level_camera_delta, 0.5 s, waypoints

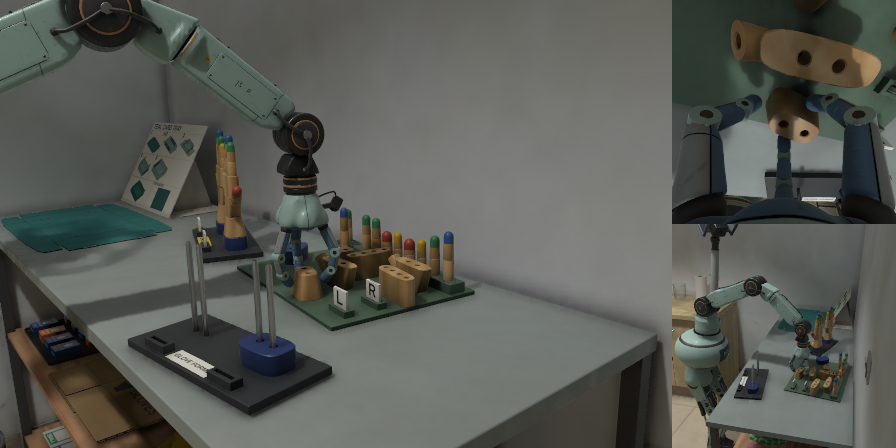R -68 329 1042, 0 100 0, 29 0 -96, 58, tips 0 -37 147, 32 18 146, -32 19 146. Base. Camera 372, -1 22 97, 100 3 0

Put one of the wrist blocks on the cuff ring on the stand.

R500500500500500500486t500506500i494497500m506496500 B500500500
